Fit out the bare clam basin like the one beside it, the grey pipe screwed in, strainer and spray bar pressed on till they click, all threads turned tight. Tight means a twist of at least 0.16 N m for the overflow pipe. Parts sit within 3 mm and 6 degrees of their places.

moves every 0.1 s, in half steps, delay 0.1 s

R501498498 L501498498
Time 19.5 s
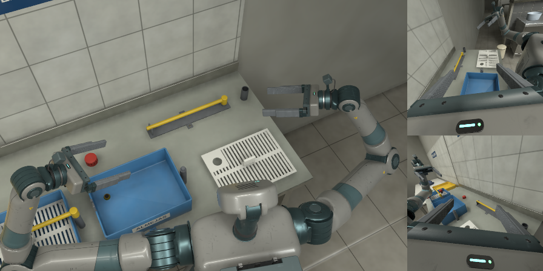C557 R559787471405526516524531592128e672836441 L440779409572544553561497421128e368825344

R501494498 L501494498
R501486498e499488502 L501486498e500486500
R501472498e500474500 L501472496e500472500
R503456497e500458500 L503454497e500456500
R503440497e497446503 L503440497e499440496
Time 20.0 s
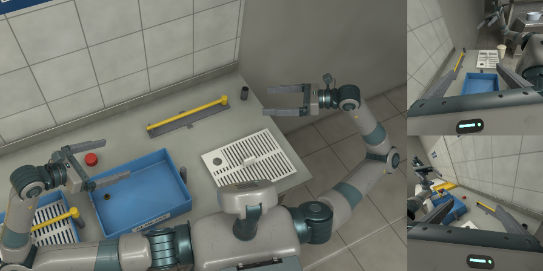C557 R559786471405527516524531592128e672835442 L440777409572544553561496421128e368823343

R503430497e496436507 L503430499e500428494
R501434498e496438505 L501434498e499432496
R501438498e497440503 L501438498e501438498
R501438498e497440501 L501438498e500440500
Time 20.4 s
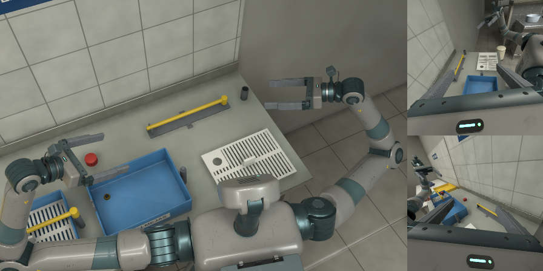C557 R559776470405527516524531592128e671826442 L440768409572544553561496421128e368813343

R501436498e500440500 L501436498e500438500
R501436498e500438500 L501436498e499438502
R501438496e500440500 L501438496e500440500
R503440497e500442500 L503440497e500442500
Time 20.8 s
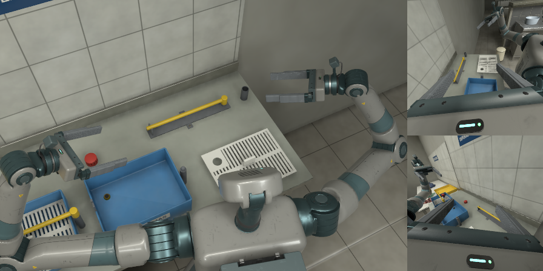C557 R559767471405527516524531592128e671816442 L440759409572544553561496421128e368804343

R503442499e500444500 L503442497e500444500
R503442499e497444501 L503442499e500442500
R501440498e497444501 L501440498e500442500
R501438498e498442499 L501438498e500440500
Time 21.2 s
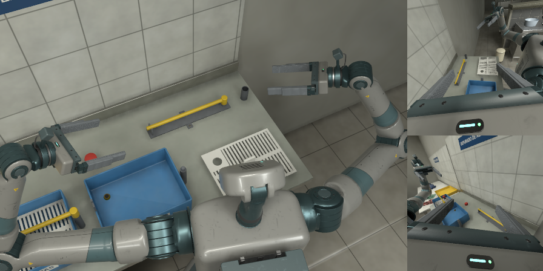C557 R559758471405527516524531592128e671807442 L440750409572544553561496421128e368795343

R501442496e501442496 L501442498e501446504
R501452496e502450494 L501452496e500456506
R503468497e502466494 L501468496e500470506
hold
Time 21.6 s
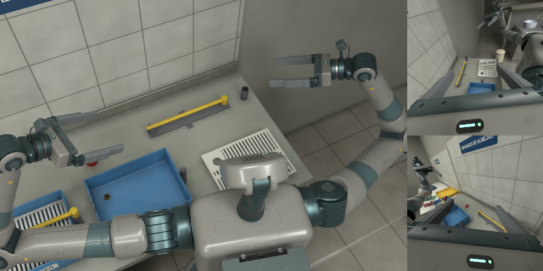C557 R559749470405527516524531592128e672798442 L440741409572544553561497421128e368787343

L503492499
R501494498
hold
hold
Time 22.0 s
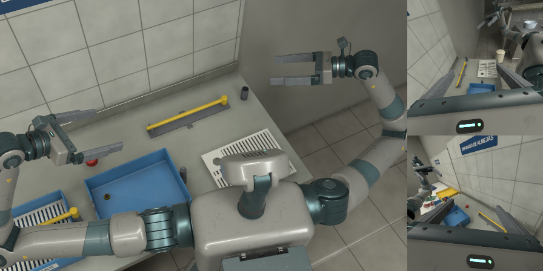C557 R559748471405527516524531592128e672796441 L440739409572544553561497421128e368785344

hold
hold
B498500504
B494501515
R501498496 B487503530
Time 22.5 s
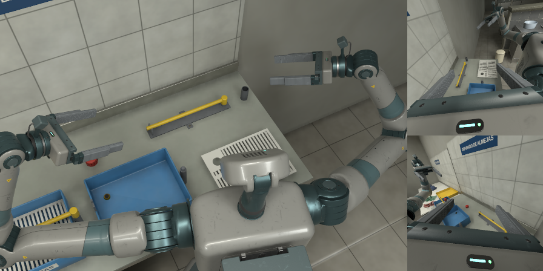C557 R558747471405527516524531592128e671796442 L440739409572544553561496421128e368785343

B479504546
B473504559
B469504568
B467505573
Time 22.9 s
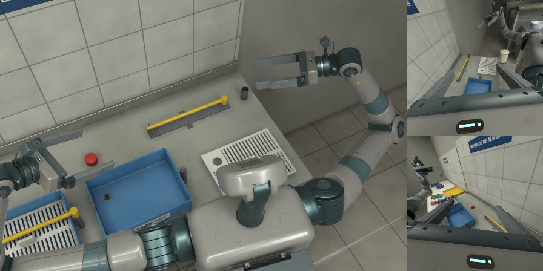C557 R543748465404527504513531594128e659796449 L433739389565544561570496428128e370785315

B466505574
B468504571
B472503564
B477503553
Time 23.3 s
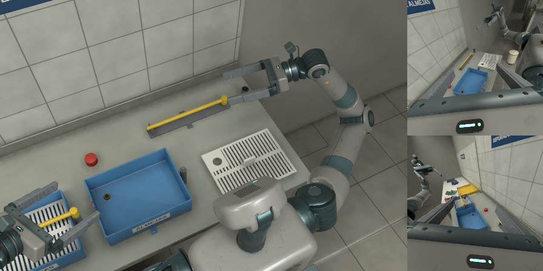C557 R519747449405527484493531595128e636796458 L427739353551544574583496444128e380785268

B483503539
B490502522
hold
hold
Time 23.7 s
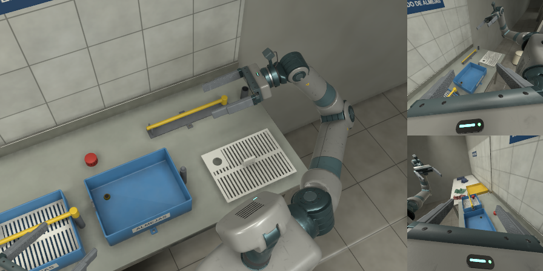C557 R507747438407527473482531593128e621796462 L427739332542544579589497455128e391785242

hold
hold
hold
hold
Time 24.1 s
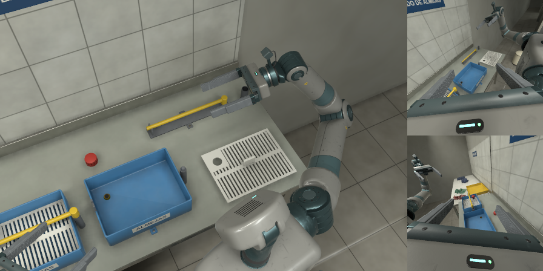C557 R507748440407527473482531593128e621796462 L427739333542544579589496455128e391785242

hold
hold
R506508508501500496500
R511518518502498492495
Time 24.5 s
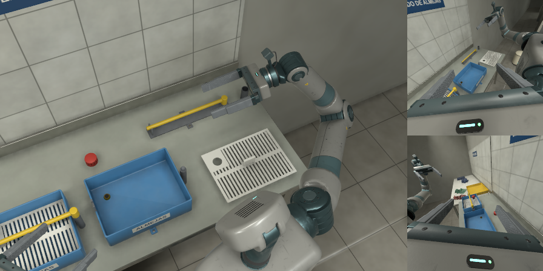C557 R507747439407527473482531593128e622796462 L427739332542544579589497455128e391785242

R521540538507498485500
R531562560509496480495
R541582582511496472500
R547596597513496466495
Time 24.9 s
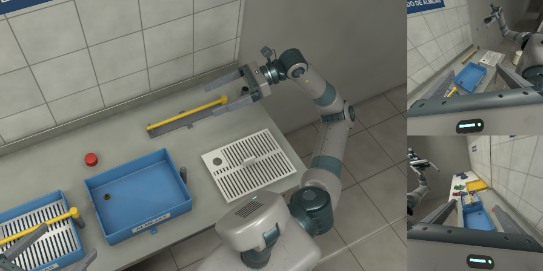C557 R509752444409533473483530594118e623797461 L427739332542544579589496455128e391785242

R551602603514494463500
R550604604517494461495
R552606605517494461500
R554606606517496461496
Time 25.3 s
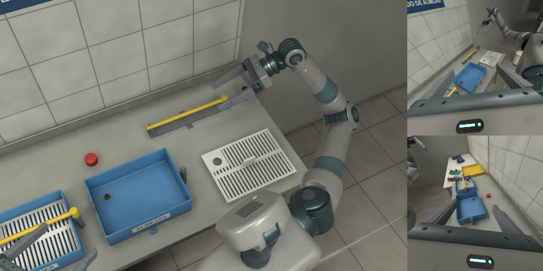C557 R516767459417550473485526595108e626797460 L427739332542544579589497455128e391785242

R554606606517496461500
R556606608517496461494
R556604608517494459500
R554604608515494459494
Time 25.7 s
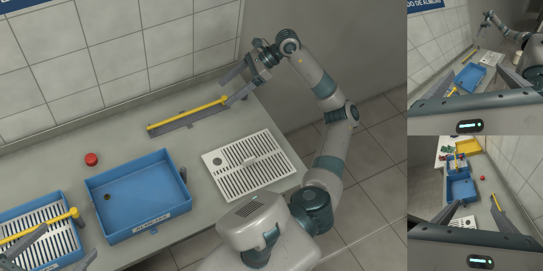C557 R524783475430567476486520597098e625795460 L427739332542544579589497455128e391785242

R554602608515494461500e481476513
R554602608517496461493e481476513
R556602608517496461500e486466512
R558602609519496462493e476472515
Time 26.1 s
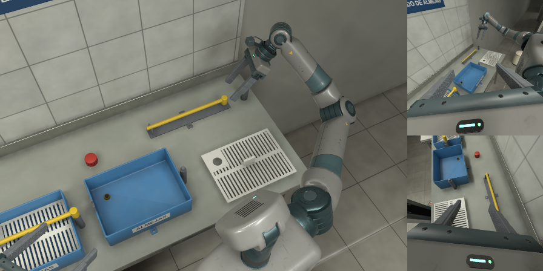C557 R531799492446581479486516598085e622793462 L427739332542544579589496455128e391785242

R557600611517496459500e472472514
R557600611519496460494e465472518
R555600610517494459500e457478518
R555600610519494460493e448490519
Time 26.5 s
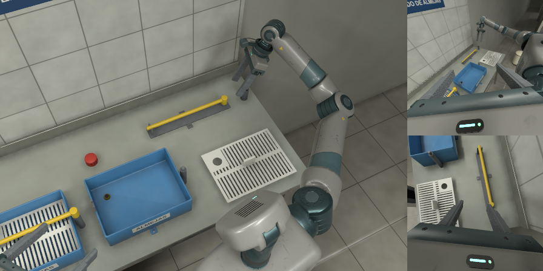C557 R539815509464592485486510599072e619789464 L427739332542544579589497455128e391785242

R556602608519494460500
R553604603519494460497
R548604591519496462500
R539600575515496465500
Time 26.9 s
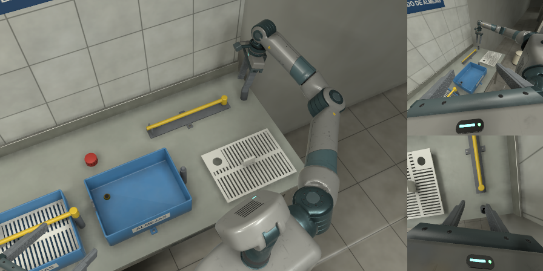C557 R548831526484598492485505599062e611788467 L427739332542544579589497455128e391785242

R526584550512496475500
R514566528
R505540510
hold
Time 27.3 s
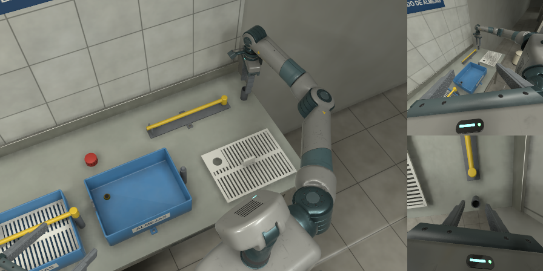C557 R552845535499600498483502599062e604790469 L427739332542544579589496455128e391785242

hold
hold
hold
hold
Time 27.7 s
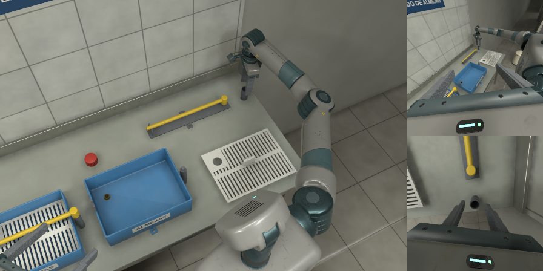C557 R552848536500600499483500598062e604791468 L427739332542544579589497455128e391785242

hold
hold
R503496499
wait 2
R501500496500500500497
R501506496
R501510496
R503514497503500499500
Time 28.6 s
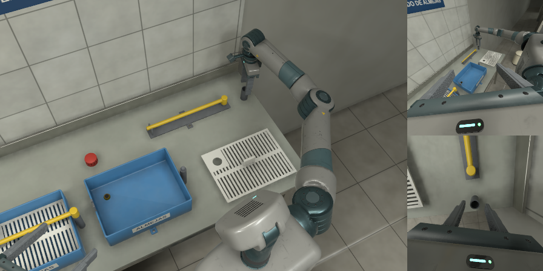C557 R553848535500600500483500598059e604791468 L427739332542544579589497455128e391785242

R503514499503500499492
R503514499
R503514499
R501514498
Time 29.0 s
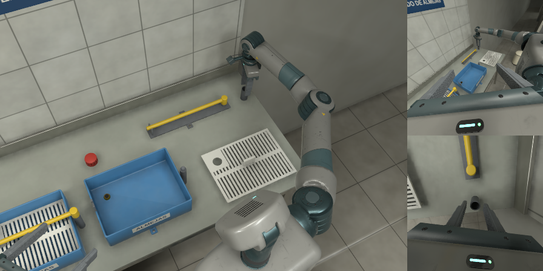C557 R553850535500600500483500598051e604792468 L427739332542544579589497455128e391785242

R501514498
R501514498
R503516499
R503516499500502500495
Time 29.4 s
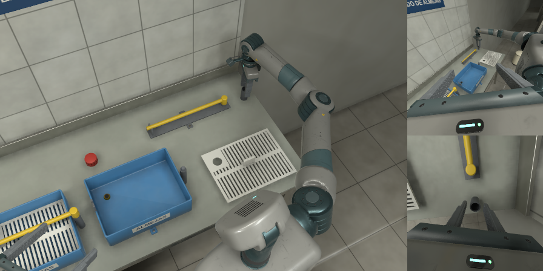C557 R553853535500600501483500598051e604793468 L427739332542544579589497455128e391785242

R503516499
R501514498
R501514498
R501514498
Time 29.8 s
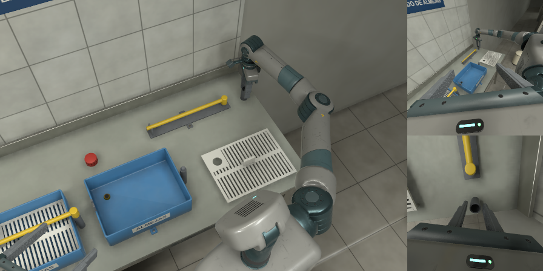C557 R553855535501600500483500599046e604795468 L427739332542544579589497455128e391785242

hold
hold
hold
R503500499500500500460
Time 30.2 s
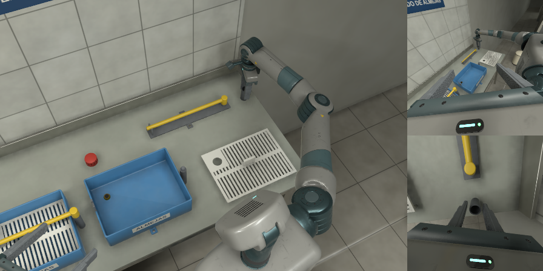C557 R553857535501600500483500599046e604795468 L427739332542544579589497455128e391785242

R503500499500500500460
R503498499500500500462
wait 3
R501486498500498500500
R499470496500494500500
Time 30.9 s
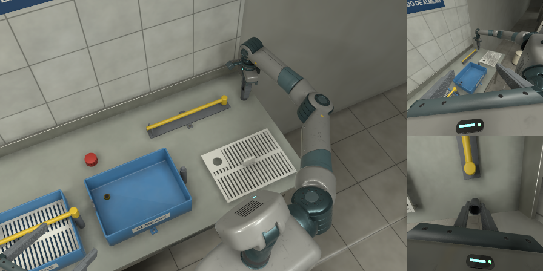C557 R553857535501600500483500599030e604795468 L427739332542544579589497455128e391785242

R493442489499482502500
R483422482499470502500
R465412466500460500500
R446414451500452500500
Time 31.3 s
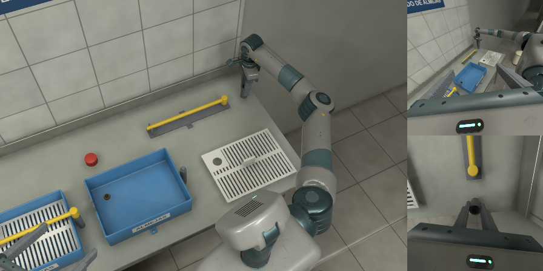C557 R552851534500600500477500597030e605793468 L427739332542544579589496455128e391785242

R428426435500448500500
R418438423500446500500
R405452415500446500500e472484508
R399462409498448499500e463480509
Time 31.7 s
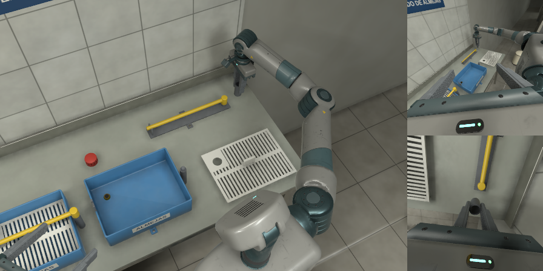C557 R542839526500600501452499588030e604789469 L427739332542544579589497455128e391785242

R393470403498448499500e461468511
R389476399497448501500e452468512
R388482397497448501500e446478510
R388484397497448501500e434486510
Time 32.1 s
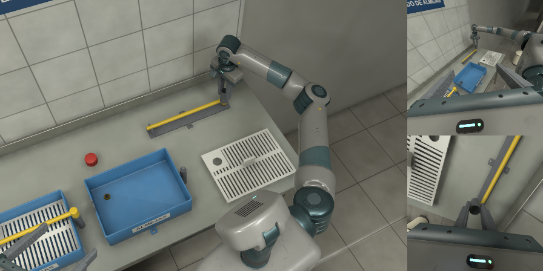C557 R526834512501600501430500572030e598785470 L427739332542544579589496455128e391785242

R386486396499448502500e432474510
R386486396500448500500e422476508
R386486396500448500500e414480506
R387488394500450500500e406488504
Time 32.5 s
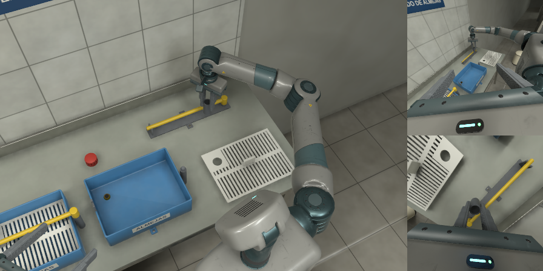C557 R509832497500600501413499550030e589781472 L427739332542544579589496455128e391785242

R386486396499450502500
R386488396499450502500e398482497
R386486398497450501500e393468493
R388486397500450500500e390470488
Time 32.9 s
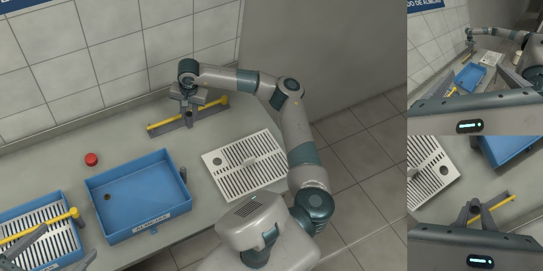C557 R491831481500600501403500525030e575780472 L427739332542544579589496455128e391785242

R388486397500452500500e388476483
R388486397500450500500
R386486396499450502500
R386486398499450502500
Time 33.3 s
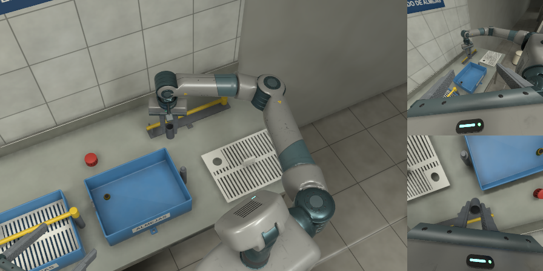C557 R474829465500600501400500499030e558775470 L427739332542544579589496455128e391785242

R386486398499450502500
R388486397500448500500
R388488397500448500500
R388490397500448500500
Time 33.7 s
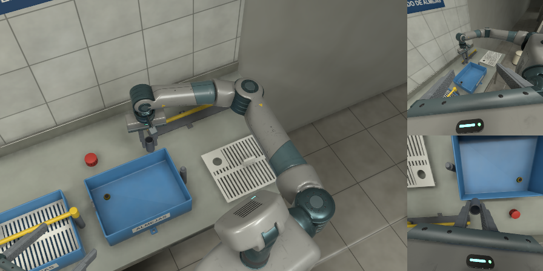C557 R456827450500600500404500473030e539773464 L427739332542544579589496455128e391785242

R389494399499448502500
R391498400499448502500
R396506406501446503500
R401514409501446503500
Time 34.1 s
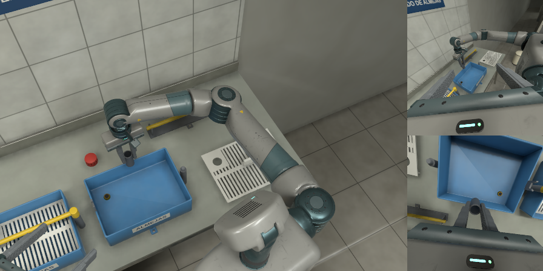C557 R439826434500600500415500447030e521772453 L427739332542544579589496455128e391784242

R411528417501446503500
R421542426499448502500
R439562442499450502500
R455576458499454502500
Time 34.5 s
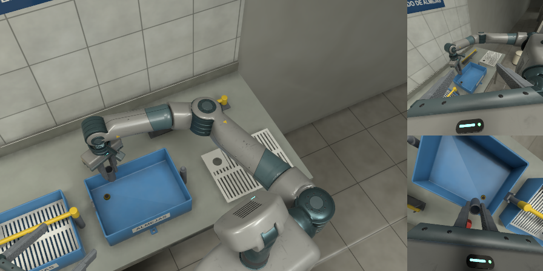C557 R424830421500600500433500425030e507772442 L427739332542544579589496455128e391784242

R476576476501466503500
R489562488
R498538493
R503518499500496500500
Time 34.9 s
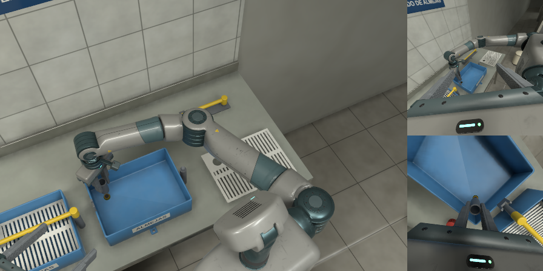C557 R418841416500600500450500414030e502778437 L427739332542544579589496455128e391784242

R503506499
hold
hold
R504498499
